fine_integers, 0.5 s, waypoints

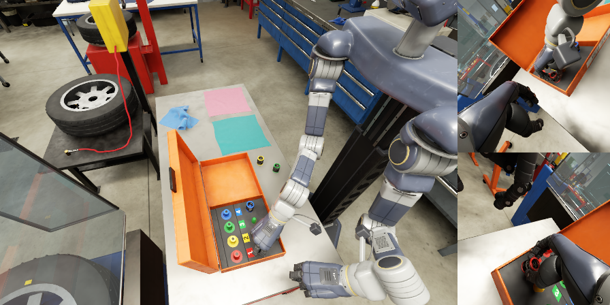R 445 233 61, 1 1 -100, 86 50 1, 22, tips 15 27 124, 24 63 125, 6 65 125, -10 43 56, -22 42 51. L 376 358 144, 0 0 -100, -90 43 0, 33, tips 15 -23 125, 23 -71 126, 7 -71 125, -10 -40 66, -22 -39 60. Base. Camera 609 397 817, -16 -61 -77, -97 26 -1
44531,23311,6117,15652,27180,214,2161,1512,2733,12422,2386,6260,12517,642,6527,12525,-1002,4343,5556,-2192,4227,5117,37557,35787,14362,16824,-26508,-53,3303,1496,-2298,12458,2349,-7068,12552,656,-7133,12527,-1002,-3989,6614,-2153,-3880,5980,0,0,0

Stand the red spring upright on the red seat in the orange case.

44519,23303,5564,15642,27179,201,610,1610,4342,12016,2285,5454,12312,645,5710,12196,-1033,4286,5551,-2128,4132,5179,37546,35701,14363,16823,-26507,-50,3346,1488,-2309,12458,2345,-7064,12554,658,-7126,12529,-1005,-3992,6552,-2130,-3875,5985,-38,12,1
